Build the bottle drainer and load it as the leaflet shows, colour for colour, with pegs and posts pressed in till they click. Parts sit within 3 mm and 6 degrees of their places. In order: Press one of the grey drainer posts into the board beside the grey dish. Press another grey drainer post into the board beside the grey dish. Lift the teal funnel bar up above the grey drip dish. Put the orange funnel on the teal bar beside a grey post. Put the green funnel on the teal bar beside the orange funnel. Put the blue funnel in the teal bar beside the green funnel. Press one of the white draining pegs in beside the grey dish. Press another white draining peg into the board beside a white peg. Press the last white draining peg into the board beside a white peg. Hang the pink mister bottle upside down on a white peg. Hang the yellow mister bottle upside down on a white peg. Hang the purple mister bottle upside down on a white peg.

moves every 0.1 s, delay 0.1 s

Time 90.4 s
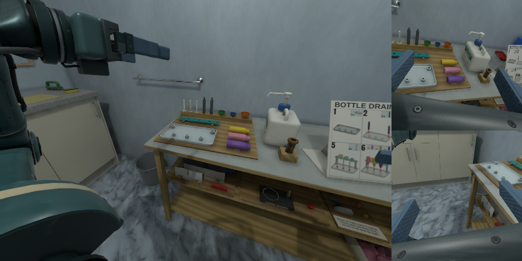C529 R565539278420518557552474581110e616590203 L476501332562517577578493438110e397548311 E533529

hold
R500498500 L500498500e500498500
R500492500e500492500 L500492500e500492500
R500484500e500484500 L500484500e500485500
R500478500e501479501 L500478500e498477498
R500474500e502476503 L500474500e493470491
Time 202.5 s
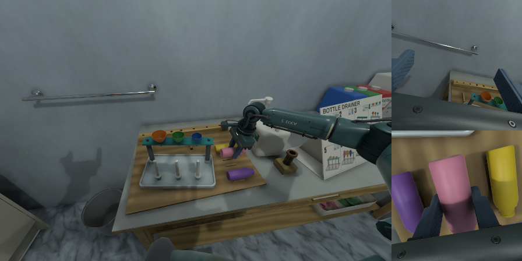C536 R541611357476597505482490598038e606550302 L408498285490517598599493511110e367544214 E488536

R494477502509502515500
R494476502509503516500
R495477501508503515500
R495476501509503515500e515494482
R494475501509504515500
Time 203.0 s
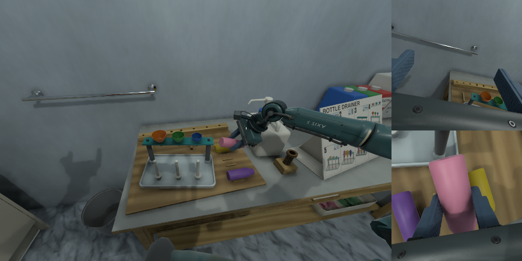C536 R538598358451584523492469595038e616549291 L408498285490517598599493511110e367544214 E488536

R494474501508504516500
R494475501508504516500
R493474501509504516500
R490475499508504515500
R487475497507503516500
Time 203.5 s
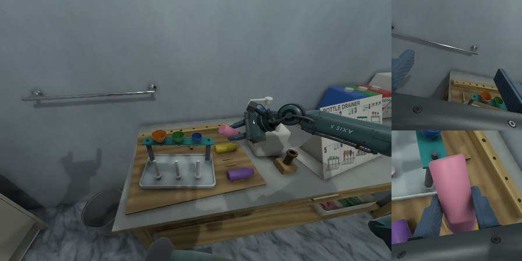C536 R535583359432561541511454588038e623547282 L408498285490517598599493511110e367544214 E488536

R484477496506503517500
R483478496506503517500
R480481494505502517500
R478483492503502517500
R479488492502502514500
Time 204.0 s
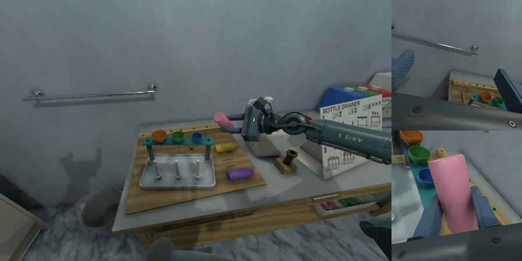C536 R526571357420532551532450581038e625548279 L408498285490517598599493511110e367544214 E488536

R482493493501501512500e497499507
R482494493500500512500e495491510 Le500501503
R479495492499502513500
R473496490498503515500
R470498490496504515500
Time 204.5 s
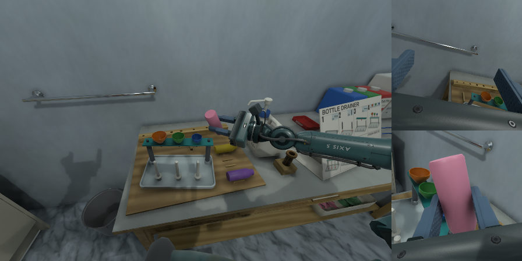C536 R515568353416510554546460579038e622547283 L408499285490517598599493511110e367546214 E488536

R467499488495504516500
R465502487495505516500e474512530
R461504486494507515500e466516534 Le499499500
R458506486493508513500e458519536
R456510485493510511500e448525535
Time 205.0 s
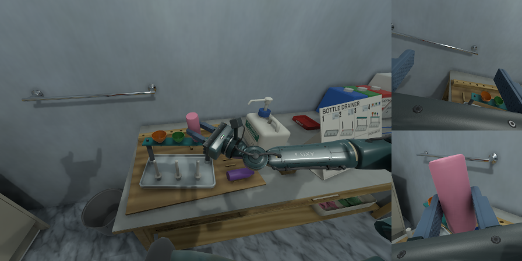C536 R496567346422491562562483576038e609552299 L408498285490517598599493511110e367545214 E488536

R456513484495512508500e440530531
R457515484496513505500e434532524
R460515486497512503500e437529516
R462515487498509501500
R472511489500505500500
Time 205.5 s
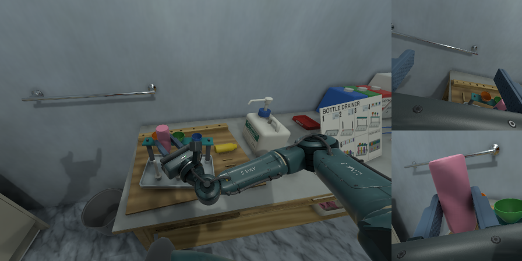C536 R472575338439489578579499562038e577567314 L408498285490517598599493511110e367545214 E488536

R483507493500502500500
R492504497
R497502499
hold
R500500500
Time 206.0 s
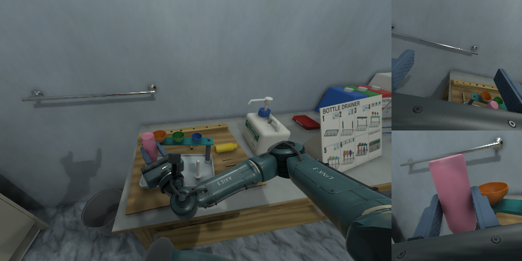C536 R463579335442489581582500558038e564573314 L408498285490517598599493511110e367544214 E488536

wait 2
R499503504499500500500
R498507508
R498511507499500500500
R499515503
R500521500
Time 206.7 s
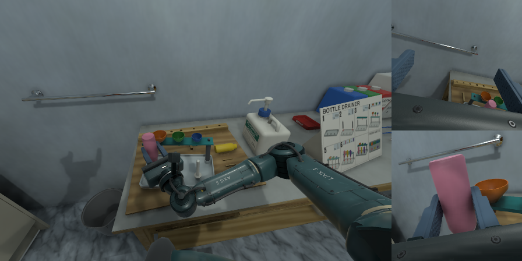C536 R462582337442490581582500558038e564574314 L408498285490517598599493511110e367545214 E488536

R500527499e497510495
R500532500
R499533500
R499528500
R500520500
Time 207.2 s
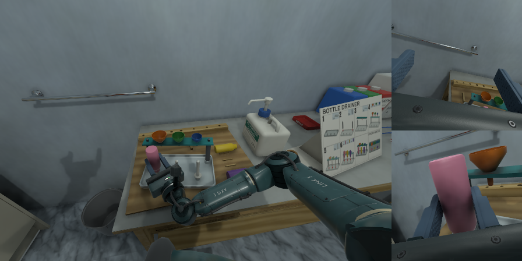C536 R462598338443490581582500558038e563581310 L408498285490517598599493511110e367545215 E488536

R500513500
R500508499
hold
R500501500
hold
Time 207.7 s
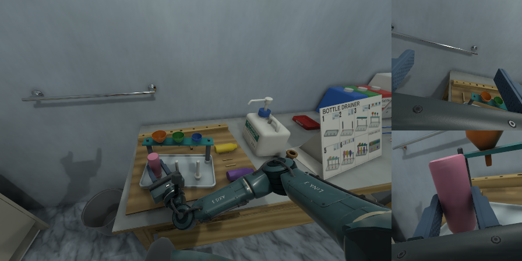C536 R462605337443490581582500558038e562584308 L408498285490517598599493511110e367545215 E488536

hold
R500500501
R501499502
hold
R500500500
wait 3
R500500500500500501516
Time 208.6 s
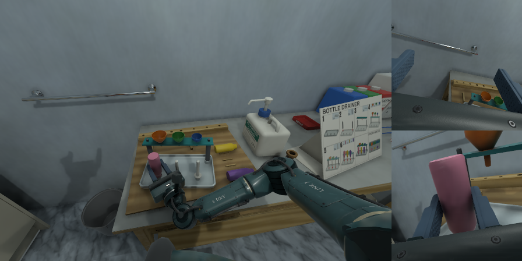C536 R463604338443491581582500558038e562583309 L408498285490517598599493511110e367545215 E488536

hold
R500500500500500500500
hold
hold
hold
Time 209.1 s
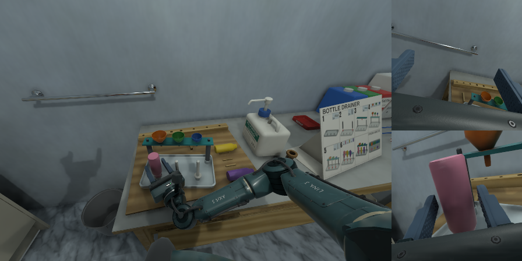C536 R463605338443490581582501558054e562584308 L408498285490517598599493511110e367545215 E488536

hold
hold
R503494496
R507487491
R510477488501498500500e512488506
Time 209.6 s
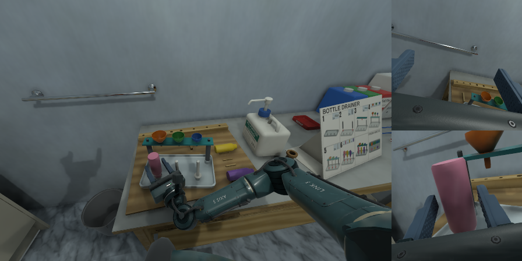C536 R463603336443490581582501558054e563583309 L408498285490517598599493511110e367545215 E488536

R511471487501496501500e516486506
R506480491e516502496
R501492497e512518486
Re510525481
R500500500e509526480
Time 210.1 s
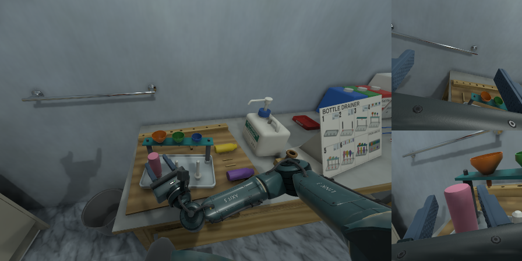C536 R467593332440489579579501561054e570584307 L408498285490517598599493511110e367545215 E488536

Re508526478
Re506525477
R500499500e504522477
R500489500502495501500e510508488
R502474499504488503500
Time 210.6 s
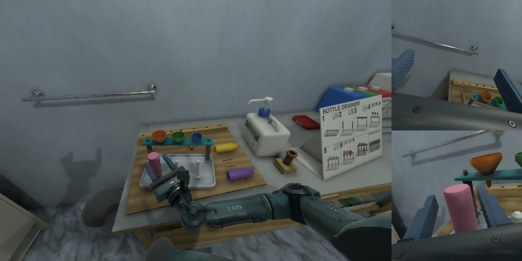C536 R467593332439489578579501562054e574597295 L408498285490517598599493511110e367545214 E488536

R504466501506484502500
R506464503509484500500
R510467506510486498500
R515472510511488496500
R521479516511490492500
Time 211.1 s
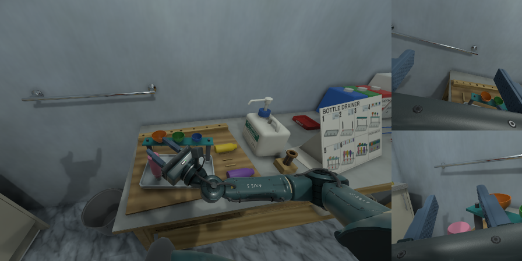C536 R471575334420479557559490580054e587586300 L408498285490517598599493511110e367545215 E488536

R525487520511492489500
R527494522511494487500
R527500521509496485500
R525502521507497484500
R524503521507498484500
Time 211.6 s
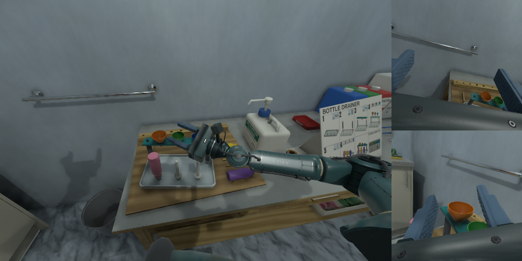C536 R485569345410490542543462582054e603571298 L408498285490517598599493511110e367545215 E488536

R524505519506498484500
R524504518506498483500
R522504518505498483500
R522504519504499482500
R522505518503500482500e506481500
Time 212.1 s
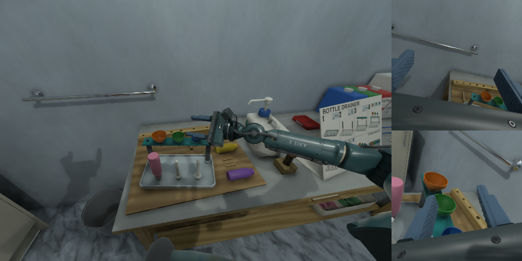C536 R497571355409515539524442578054e611561295 L408498285490517598599493511110e367545215 E488536

R523504518503500482500
R523505517502500482500
R522504517501501482500
R522505517500501481500
R522505517500502481500
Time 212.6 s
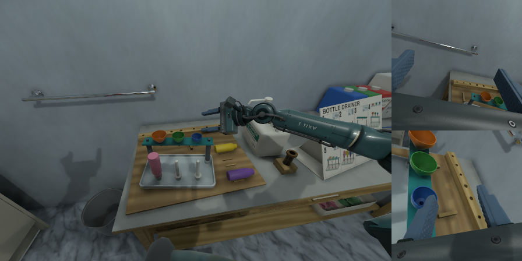C536 R510573364419543540503435576054e612552296 L408498285490517598599493511110e367545214 E488536

R522507516499502482500
R521509515497503483500
R520511514495503483500
R519514513495503483500
R517516510494504483500
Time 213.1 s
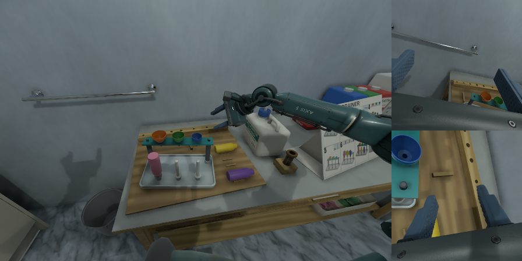C536 R522578372440570539485442580054e609547299 L408498285490517598599493511110e367545214 E488536

R516517508493504483500
R513519506492503484500
R510521504491503484500
R508522502491503484500
R508522501491503485500
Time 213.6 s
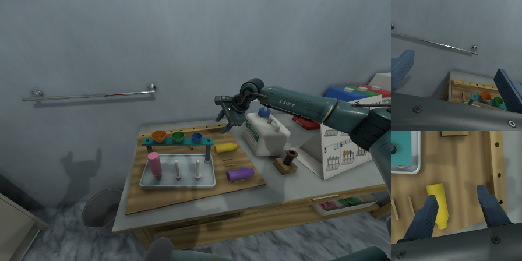C536 R529589376467590529474461589054e601544306 L408498285490517598599493511110e367545214 E488536

R508521501490504486500
R506520500490505486500
R505519499490505486500
R505518499490505486500
R506518499491505487500
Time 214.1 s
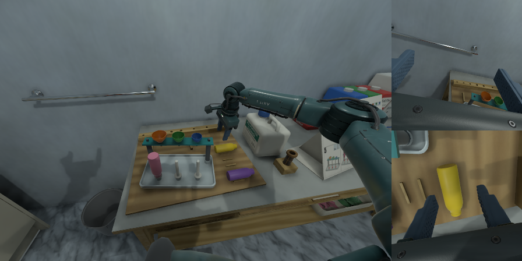C536 R532601376494599512474487596054e588543314 L408498285490517598599493511110e367545214 E488536

R506519499492505489500
R505518499495503493500
R503515500
R502510500
R502505501
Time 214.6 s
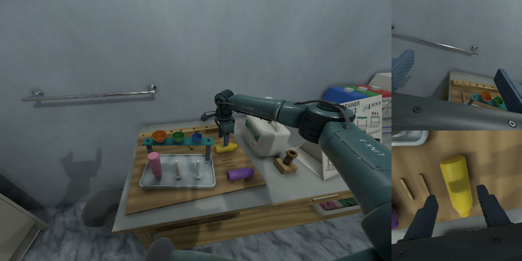C536 R535610375508600501479500598054e577546318 L408498285490517598599493511110e367545214 E488536

hold
R500500500
hold
hold
R502507501
R504516502500501500500
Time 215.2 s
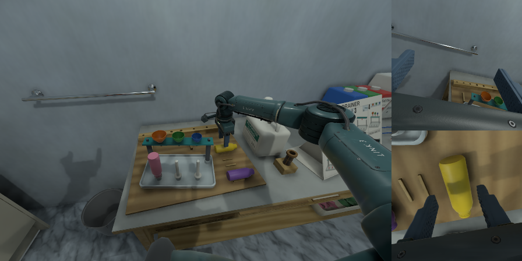C536 R535611375508600502478500598054e578546317 L408498285490517598599493511110e367545214 E488536

R506524502e497507501
R507528502
R507524502
R505518501
R502508501
